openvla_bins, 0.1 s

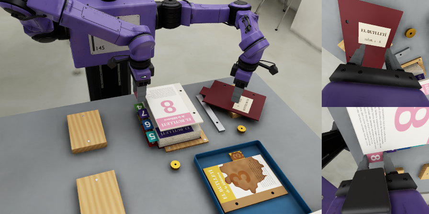R -76 -47 972, -6 73 68, 33 66 -68, 43. L 288 -49 1035, -6 73 68, -44 59 -68, 58. Base. Camera 726, 6 -73 -68

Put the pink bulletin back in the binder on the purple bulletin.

128 130 130 128 128 128 90 128 128 128 128 128 128 158 128 128 128
